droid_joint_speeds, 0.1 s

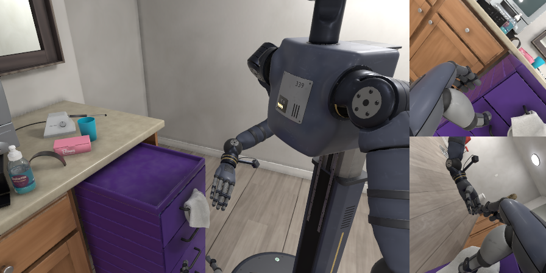R joints -42 19 -6 124 75 -39 -99, 276 -103 108, 48 28 -83, 27 86 44, 96, tips 15 -10 123, 21 103 125, 4 106 125, -13 102 122, -28 101 104. L joints 13 36 -65 71 19 40 98, 417 75 67, 1 -100 -9, -100 0 -3, 52, tips 15 -13 124, 21 -80 125, 4 -80 126, -12 -81 122, -28 -83 109. Torso joints 735. Camera 577 597 738, -29 -85 -44, -94 33 0

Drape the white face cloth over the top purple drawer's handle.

[-0.13, 0.17, 0.09, 0.32, 0.02, -0.12, 0.22, 0.00, 0.000, 0.000, 0.000, 0.000, 0.000, 0.000, 0.000, 0.000, 0.000, 0.000, 0.000, 0.000, -0.003, 0.012, -0.009, 0.00, 0.00, 0.00, 0.01, 0.00, -0.01, 0.00, 0.46, 0.000, 0.000, 0.000, 0.000, 0.000, 0.000, 0.000, 0.000, 0.000, 0.000, 0.000, 0.000, 0.000, 0.000, 0.000, -0.001]
